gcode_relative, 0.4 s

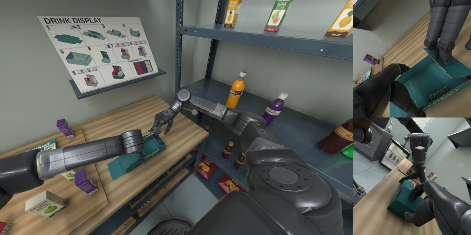R 452 -213 84, -3 34 -94, -6 94 34, 42, tips 15 18 124, 23 75 125, 7 76 125, -10 40 66, -21 39 59. L 454 -75 38, -1 0 -100, -100 -6 1, 96, tips 15 19 119, 21 -110 122, 4 -109 124, -12 -117 116, -28 -107 100. Base. Head -34 40. Camera 78 -50 548, 62 -43 -66, -56 -83 2

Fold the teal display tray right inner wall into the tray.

T1 G91 G1 X-1.3 Y15.1 Z-23.6 A-6.2 B-0.8 C0.2 S42.6
